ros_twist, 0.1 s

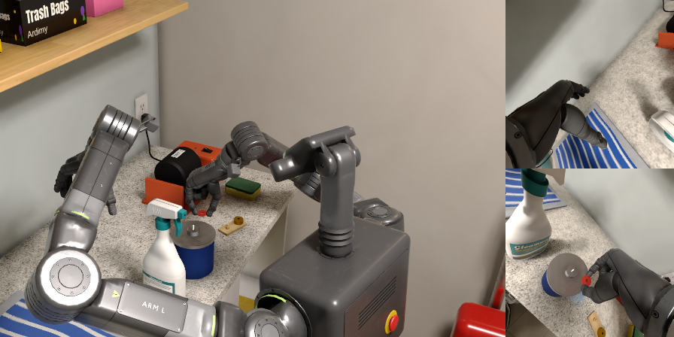R 454 -90 1028, 0 -1 -100, 86 52 0, 9, tips 15 30 124, 15 63 125, 7 45 62, -10 43 56, -22 42 51. L 496 191 1170, 0 0 -100, -100 0 0, 96, tips 15 12 123, 21 -106 124, 4 -106 125, -13 -107 122, -28 -104 102. Base. Camera -387 833 1831, 53 -70 -48, -78 -62 5

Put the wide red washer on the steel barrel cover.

right_twist: {linear: {x: -0.012, y: 0.090, z: 0.015}, angular: {x: 0.00, y: 0.00, z: 0.00}}
right_gripper: {position: 0.000}
right_thumb: {thumb_x: 0.000, thumb_y: 0.000, thumb_z: 0.000}
right_index: {index_x: 0.000, index_y: 0.000, index_z: 0.000}
right_middle: {middle_x: 0.000, middle_y: 0.000, middle_z: 0.000}
right_ring: {ring_x: 0.000, ring_y: 0.000, ring_z: 0.000}
right_little: {little_x: 0.000, little_y: 0.000, little_z: 0.000}
left_twist: {linear: {x: 0.000, y: 0.000, z: 0.000}, angular: {x: 0.00, y: 0.00, z: 0.00}}
left_gripper: {position: 0.096}
left_thumb: {thumb_x: 0.000, thumb_y: 0.000, thumb_z: 0.000}
left_index: {index_x: 0.000, index_y: 0.000, index_z: 0.000}
left_middle: {middle_x: 0.000, middle_y: 0.000, middle_z: 0.000}
left_ring: {ring_x: 0.000, ring_y: 0.000, ring_z: 0.000}
left_little: {little_x: 0.000, little_y: 0.000, little_z: 0.000}
cmd_vel: {linear: {x: 0.000, y: 0.000}, angular: {z: 0.00}}
